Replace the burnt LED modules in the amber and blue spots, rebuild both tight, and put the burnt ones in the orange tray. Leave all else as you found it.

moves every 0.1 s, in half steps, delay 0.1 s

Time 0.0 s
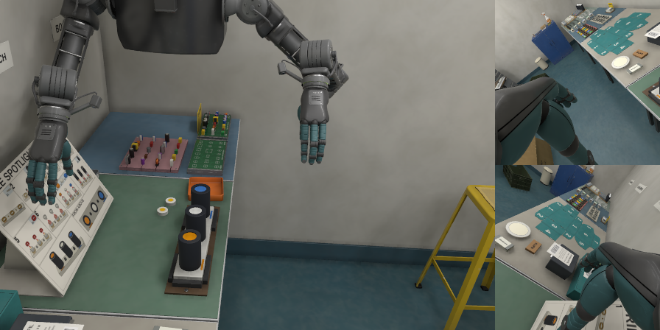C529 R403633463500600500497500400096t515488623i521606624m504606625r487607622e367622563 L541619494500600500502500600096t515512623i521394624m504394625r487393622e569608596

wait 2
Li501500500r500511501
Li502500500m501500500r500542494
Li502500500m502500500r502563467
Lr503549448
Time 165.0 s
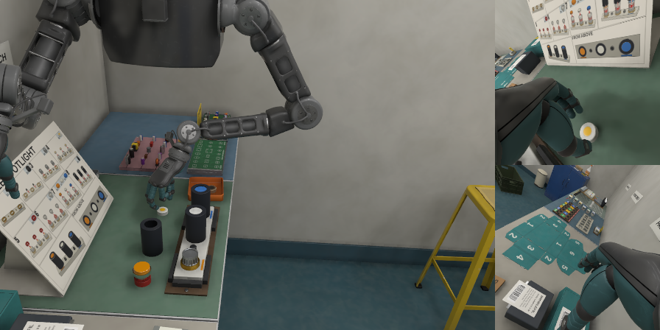C529 R398616413500600500497500400096t515488623i521606624m504606625r487607622e365608513 L445693537500600500560500580046t515484625i524423626m507423625r490460566e548626571

L500524500t500494500i500506500m499505500
L500514500
L500508500t500494500i500506500m500505500
Lt500495500i500507500m500505500
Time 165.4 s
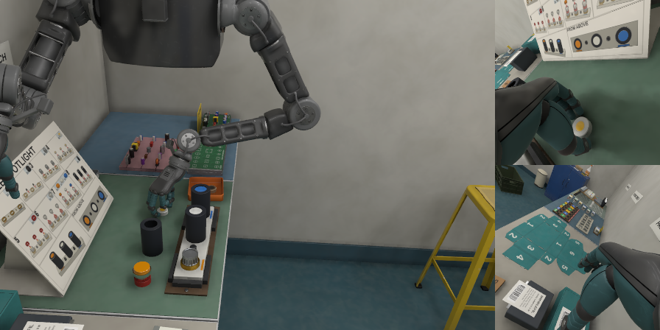C529 R398616413500600500497500400096t515488623i521606624m504606625r487607622e365608513 L445698537500600500560500580036t515479625i524428626m506427625r490460566e547626571

Lt500495500i500507500m500505500
Lt500495500i500507500m500505500
Lt500500499i499502500m500505500
Lt500497499i499503499m500501500
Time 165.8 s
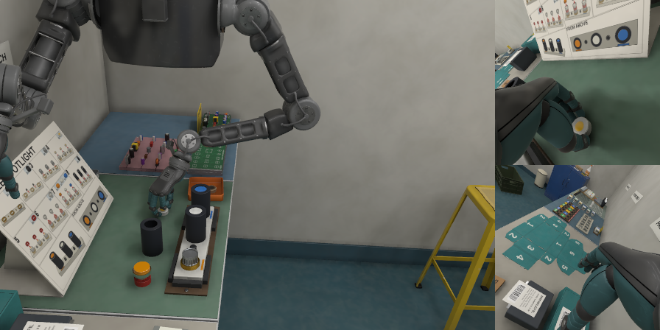C529 R398616413500600500497500400096t515488623i521606624m504606625r487607622e365608513 L445698537500600500560500580028t515476625i524434626m506433626r490460566e547627571

Lt500492498i499505498m500501499r500500499
Lt501487497i499507498m500503498r500500497
hold
Lm500504499r500500497
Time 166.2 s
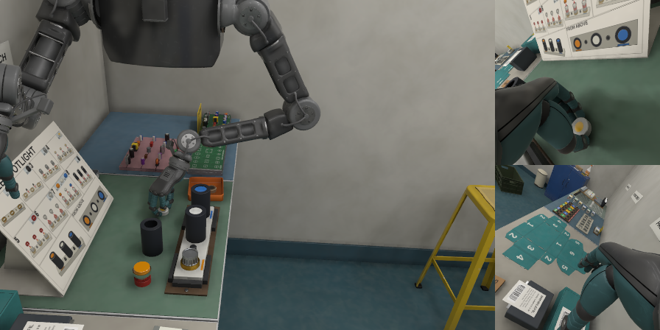C529 R398616413500600500497500400096t515488623i521606624m504606625r487607622e365608513 L445698537500600500560500580026t515475624i524434626m506433625r490460565e547627571

Lt501489498r500500497
Lr500500497
hold
Lr500499497
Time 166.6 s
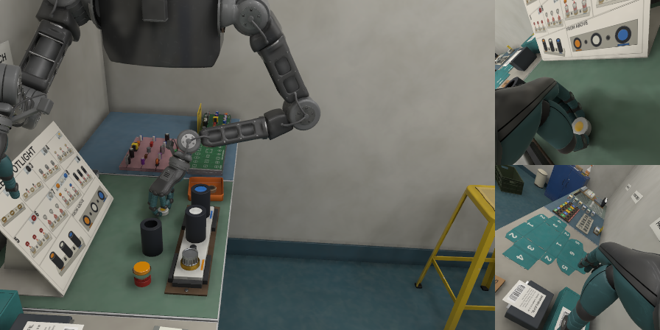C529 R398616413500600500497500400096t515488623i521606624m504606625r487607622e365608513 L445698537500600500560500580026t515475624i524434626m506433625r490460560e547626571

hold
hold
Lt502489498r500499498
L500498500
L500492500
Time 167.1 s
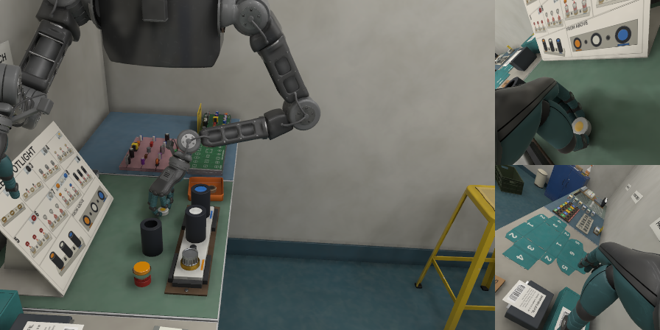C529 R398616413500600500497500400096t515488623i521606624m504606625r487607622e365608513 L445698537500600500560500580026t515475624i524434626m506433625r490458557e547626571

L500484500
L500470500e508494492
L500454498
L504436490
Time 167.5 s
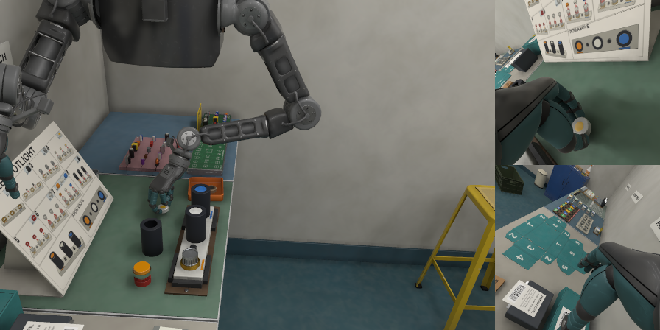C529 R398616413500600500497500400096t515488623i521606624m504606625r487607622e365608513 L445693537500600500560500580026t515475624i524434626m506433625r490458556e548625570

L509424480
L518418459
L526420439
L535424421e532472447
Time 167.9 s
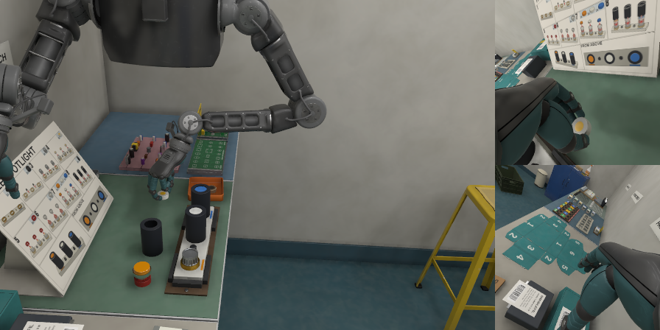C529 R398616413500600500497500400096t515488623i521606624m504606625r487607622e365608513 L447677530500600500560500580026t515475624i524434626m506433625r490458556e553622566

L537434415e532468443
L539452411e530468447
L537472411
L539488411
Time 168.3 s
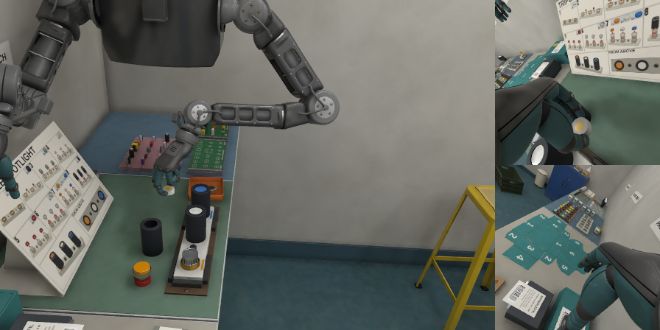C529 R398616413500600500497500400096t515488623i521606624m504606625r487607622e365608513 L455665513500600500560500580026t515475624i524434626m506433625r490458556e559616555

L539496411
L539500411
L537500411
L537500411
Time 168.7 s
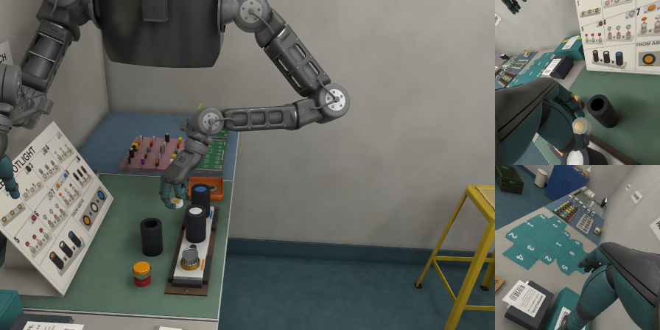C529 R398616413500600500497500400096t515488623i521606624m504606625r487607622e365608513 L463664494500600500560500580026t515475624i524434626m506433625r490458556e562610548

L537504413
L535514421
L530526433e499488476
L520538455
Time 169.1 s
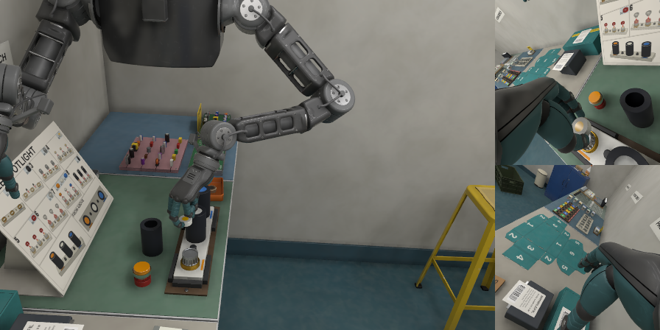C529 R398616413500600500497500400096t515488623i521606624m504606625r487607622e365608513 L471666477500600500560500580026t515475624i524434626m506433625r490458556e563607542

L511546474
L502542492
L500530498
L500516500
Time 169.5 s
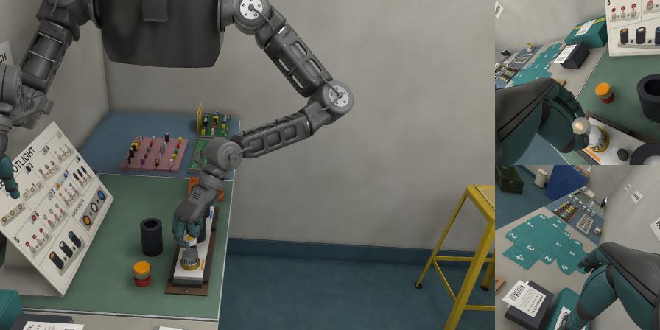C529 R398616413500600500497500400096t515488623i521606624m504606625r487607622e365608513 L473675472500600500560500580026t515475624i524434626m506433625r490458556e561609542

hold
hold
hold
L500502500
L500506500
